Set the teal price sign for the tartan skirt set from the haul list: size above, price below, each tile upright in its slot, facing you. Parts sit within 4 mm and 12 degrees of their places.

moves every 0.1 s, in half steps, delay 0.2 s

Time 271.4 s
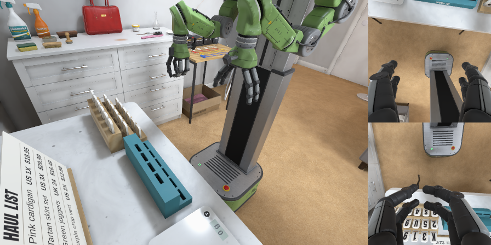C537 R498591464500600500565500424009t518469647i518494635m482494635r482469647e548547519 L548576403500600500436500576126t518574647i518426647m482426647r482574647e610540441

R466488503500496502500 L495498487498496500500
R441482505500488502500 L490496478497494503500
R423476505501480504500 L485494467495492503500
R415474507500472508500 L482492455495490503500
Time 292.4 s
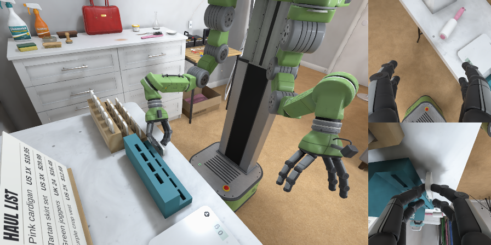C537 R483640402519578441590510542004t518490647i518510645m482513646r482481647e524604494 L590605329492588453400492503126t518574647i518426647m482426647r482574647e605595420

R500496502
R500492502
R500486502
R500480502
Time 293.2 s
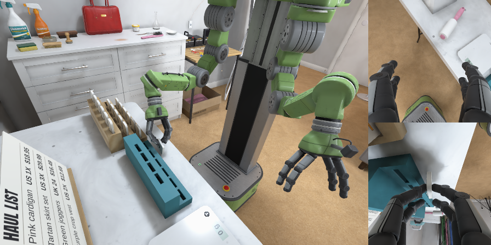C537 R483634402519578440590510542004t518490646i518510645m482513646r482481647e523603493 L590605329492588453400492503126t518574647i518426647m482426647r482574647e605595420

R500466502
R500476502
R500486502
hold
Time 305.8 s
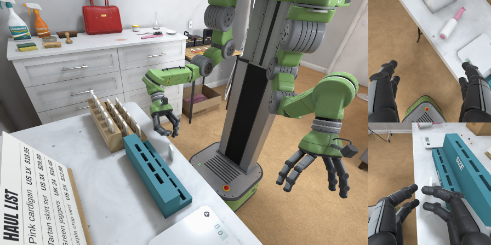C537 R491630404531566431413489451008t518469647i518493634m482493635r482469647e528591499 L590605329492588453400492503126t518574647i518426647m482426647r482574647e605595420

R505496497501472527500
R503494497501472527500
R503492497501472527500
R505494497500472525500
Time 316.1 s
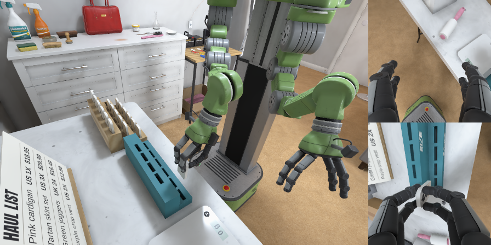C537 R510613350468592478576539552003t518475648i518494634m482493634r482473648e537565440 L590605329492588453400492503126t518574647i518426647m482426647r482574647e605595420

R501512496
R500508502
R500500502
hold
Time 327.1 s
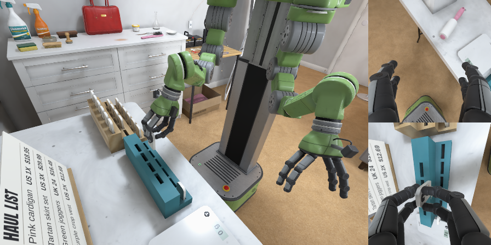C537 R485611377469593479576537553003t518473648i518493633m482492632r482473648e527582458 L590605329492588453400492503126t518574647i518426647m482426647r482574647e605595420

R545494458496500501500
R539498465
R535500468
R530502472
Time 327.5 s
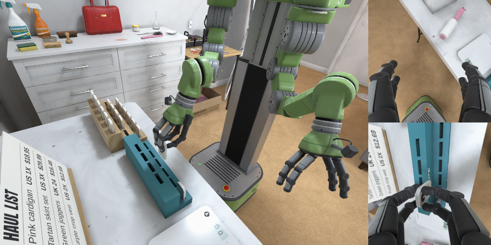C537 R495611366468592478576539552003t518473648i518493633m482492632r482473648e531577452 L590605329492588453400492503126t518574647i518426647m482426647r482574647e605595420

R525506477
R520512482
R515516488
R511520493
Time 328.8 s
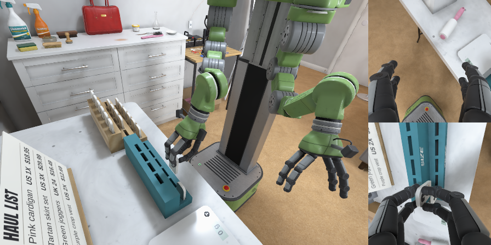C537 R502617359467591477575541552003t518473648i518493633m482492632r482473648e534576448 L590605329492588453400492503126t518574647i518426647m482426647r482574647e605595420

R502544501500500506500
R501548504
R499544502
R499536502
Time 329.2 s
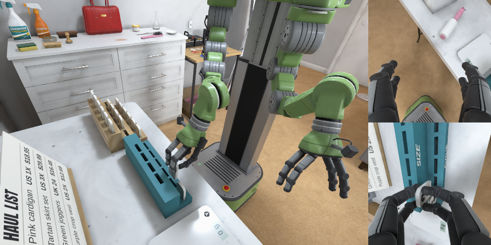C537 R502626359464590477573543553003t518473648i518493633m482492632r482473648e535580449 L590605329492588453400492503126t518574647i518426647m482426647r482574647e605595420

R501528504
R501520504
R501518504
R500516502e500494502
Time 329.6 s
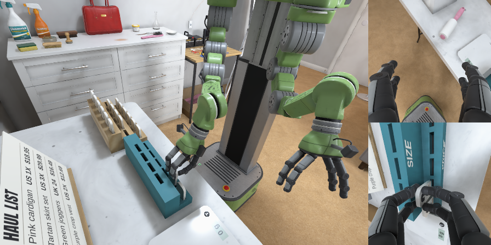C537 R502632359464590477574543552003t518473648i518493633m482492632r482473648e535582450 L590605329492588453400492503126t518574647i518426647m482426647r482574647e605595420

R499514502e500492500
R499512502e500496500
R500514502e500504500
R500508502
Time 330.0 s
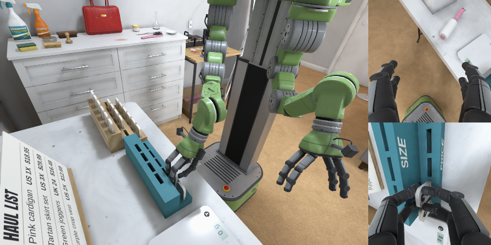C537 R502635359464590477573543552003t518473648i518493633m482492632r482473648e535581450 L590605329492588453400492503126t518574647i518426647m482426647r482574647e605594421

hold
hold
hold
Rt500496500i500499500m500502502r500497500
Ri500499500
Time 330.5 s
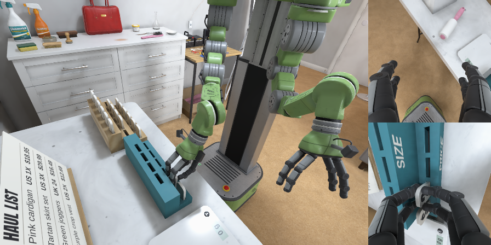C537 R502637359464590477574543552003t518473648i518493633m482492632r482473648e535582450 L590605329492588453400492503126t518574647i518426647m482426647r482574647e605595420

Rt500497499i500501500m500503502r500497500
Rt500497499i500501500m500501501r500497500
Rt500497499i500501501
Rt500498499m500499500r500499499
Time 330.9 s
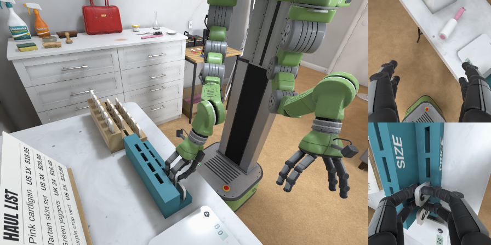C537 R502637359464590477574543552007t518470647i518493633m482494634r482470648e535582450 L590605329492588453400492503126t518574647i518426647m482426647r482574647e605595420

Rt500500499
Rt500501500
hold
hold
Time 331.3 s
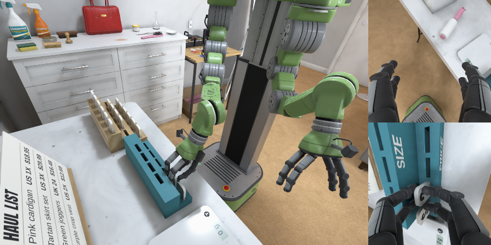C537 R502637359464590477574543552009t518468647i518493634m482493634r482469647e535582450 L590605329492588453400492503126t518574647i518426647m482426647r482574647e605595420

R501488504
R499474504
R498450507
R491434515
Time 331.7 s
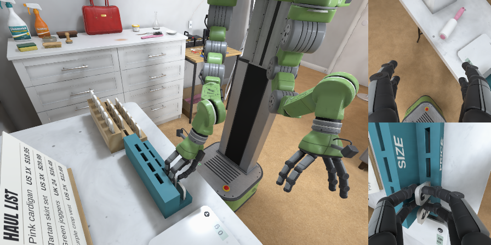C537 R502634359464590477574543552008t518468647i518493634m482493634r482469647e535582450 L590605329492588453400492503126t518574647i518426647m482426647r482574647e605595420

R479432532
R466444554502500500500
R453462574501500498500
R442476589503500495500
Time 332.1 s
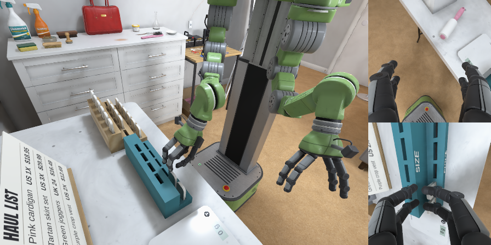C537 R497621366464590477574543553008t518468647i518493634m482493634r482469647e534582454 L590605329492588453400492503126t518574647i518426647m482426647r482574647e605595420

R438486596503500495500
R436486597503500495500
R438488596504502493500
R441488591504502493500
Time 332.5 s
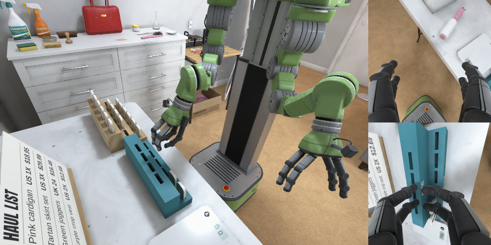C537 R485618385467592478575540553008t518468647i518493634m482493634r482469647e529588466 L590605329492588453400492503126t518574647i518426647m482426647r482574647e605595420

R445488584505500495500
R450490579503500495500
R454490571503502495500
R457490567503502497500
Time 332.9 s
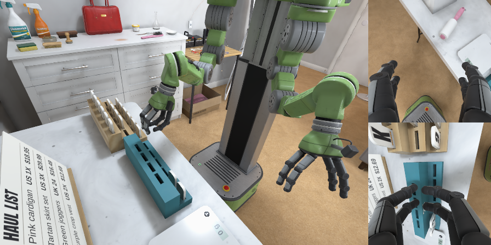C537 R475616400471593479576536554008t518468647i518493634m482493634r482469647e525590476 L590605329492588453400492503126t518574647i518426647m482426647r482574647e605595420

R462490561503500497500
R464492554
R469496549
R472498544
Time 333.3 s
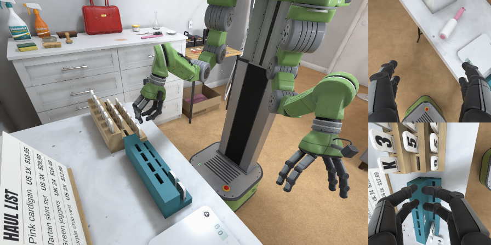C537 R466614414473594481577533554008t518468647i518493634m482493634r482469647e522590482 L590605329492588453400492503126t518574647i518426647m482426647r482574647e605595420

R477502539
R481504532
R486510526
R489516521
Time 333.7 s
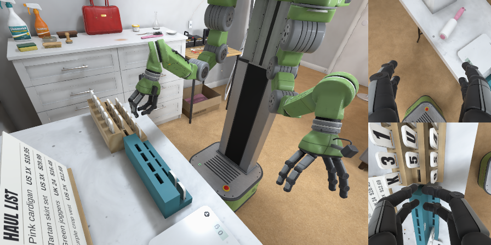C537 R462615421473594481577533554008t518468647i518493634m482493634r482469647e521591486 L590605329492588453400492503126t518574647i518426647m482426647r482574647e605595420

R493520514
R496518507
Re495514495
R500502502500500498500
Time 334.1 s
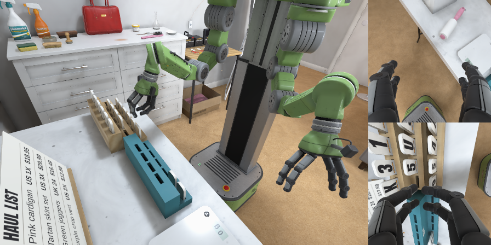C537 R460619423473594481578533554008t518468647i518493634m482493634r482469647e522593488 L590605329492588453400492503126t518574647i518426647m482426647r482574647e605595420

R500498502
hold
hold
hold
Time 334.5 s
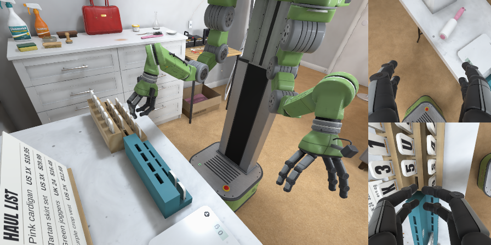C537 R460619423474595481578532554008t518468647i518493634m482493634r482469647e521594488 L590605329492588453400492503126t518574647i518426647m482426647r482574647e605595420

R502510500
R502522500
R500538500500500502500
R500550500
R502556501
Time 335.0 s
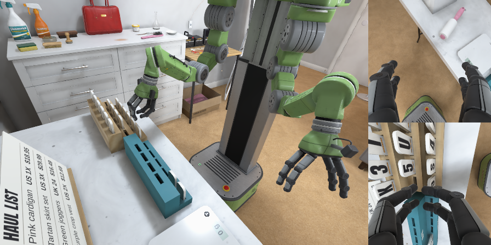C537 R460624423473595481578533554008t518468647i518493634m482493634r482469647e522596488 L590605329492588453400492503126t518574647i518426647m482426647r482574647e605595420

R502554501500502500500
R500546502
R499538502
R499524502
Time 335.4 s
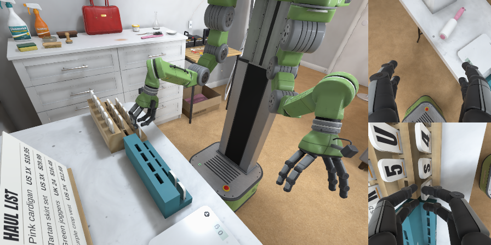C537 R460634423473595482578532553008t518468647i518493634m482493634r482469647e524600490 L590605329492588453400492503126t518574647i518426647m482426647r482574647e605595420

R500514502
hold
hold
hold
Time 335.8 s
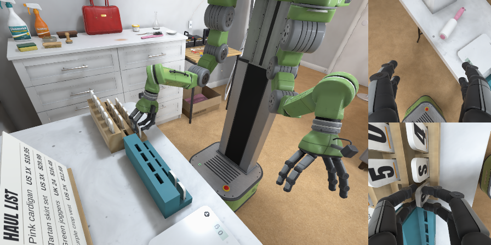C537 R460638423473595482578532553008t518468647i518493634m482493634r482469647e524601491 L590605329492588453400492503126t518574647i518426647m482426647r482574647e605595420

Rt500504501i500499499m500498499r500502501
hold
Rt500505500
Rt500506499i500499499r500503500
Rt500506499r500504500
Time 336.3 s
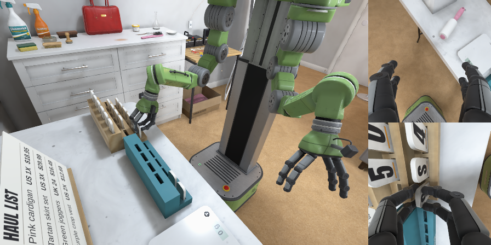C537 R460638423473595482578533553004t518472648i518493634m482492634r482471648e524601491 L590605329492588453400492503126t518574647i518426647m482426647r482574647e605595420

Rt500506499i500498499
Rt500507499i500497498m500500499r500504500
R500500502r500504499
Rt500507498i500496497
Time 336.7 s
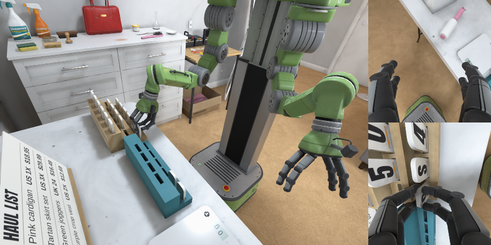C537 R460638423473595482578533553003t518474648i518493634m482492634r482472648e524601491 L590605329492588453400492503126t518574647i518426647m482426647r482574647e605595420

Rt500508498i500497498m500498498
Rm500497498
hold
R500498502
R500490502
R502476501
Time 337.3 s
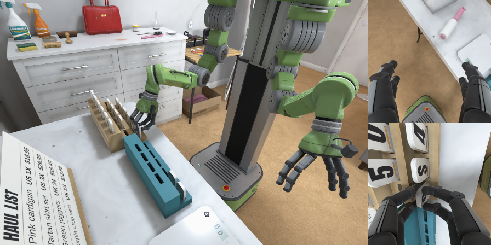C537 R460638423473595482578533553002t518475648i518494634m482493633r482473647e524601491 L590605329492588453400492503126t518574647i518426647m482426647r482574647e605595420

R503452497
R508434490
R520430472e490476469 Le500498500
R534438454
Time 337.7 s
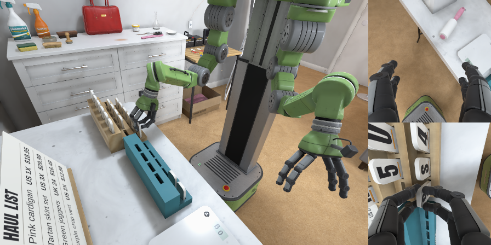C537 R460631422473594482578533553002t518475648i518494634m482493633r482473647e523598489 L590605329492588453400492503126t518574647i518426647m482426647r482574647e605595420

R545452433499500502500
R554466420
R559476417497500503500
R558476419497500503500
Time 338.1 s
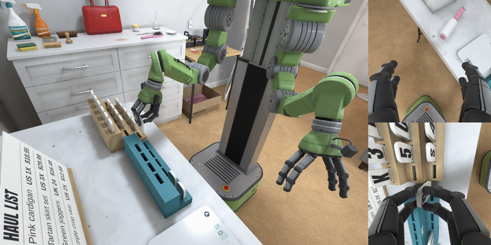C537 R468620411472594481578534553002t518475648i518494634m482493633r482473647e523593480 L590605329492588453400493503126t518574647i518426647m482426647r482574647e605594420

R553480425497498503500
R548480430497498503500
R546482437495500503500
R543482442
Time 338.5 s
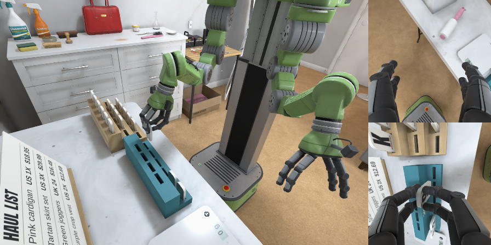C537 R480615392470593480577537553002t518475648i518494634m482493633r482473647e526588470 L590605329492588453400492503126t518574647i518426647m482426647r482574647e605594420

R538484447497500503500
R533486452
R530490457
R526492464
